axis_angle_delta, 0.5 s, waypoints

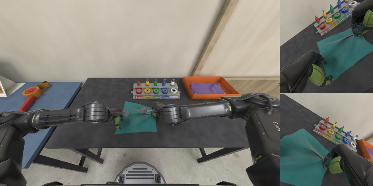R 398 -78 896, 0 15 -99, 100 -5 0, 0, tips 15 40 123, 16 56 124, 7 45 62, -10 43 56, -22 42 51. L 345 109 896, -21 -14 -97, -98 7 20, 27, tips 15 -18 124, 15 -76 125, 6 -44 74, -10 -41 66, -22 -39 59. Base. Head 0 46. Camera 103 0 1396, 69 0 -72, 0 -100 0

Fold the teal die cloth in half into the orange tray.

right position: 0.0 0.0 0.0; gripper: 0.0; thumb: 0.0 0.6 -0.2; index: 0.1 -0.5 -0.1; middle: 0.0 0.0 0.1; ring: 0.0 0.0 0.0; little: 0.0 0.0 0.0
left position: 4.5 -0.7 -0.1; rotation: -0.11 -0.99 -0.12 7.2; gripper: 2.7; thumb: 0.0 0.0 0.0; index: 0.0 0.0 0.0; middle: -0.1 0.0 0.0; ring: 0.0 0.1 -0.1; little: 0.0 0.0 0.0
base: 0.0 0.0 0.0
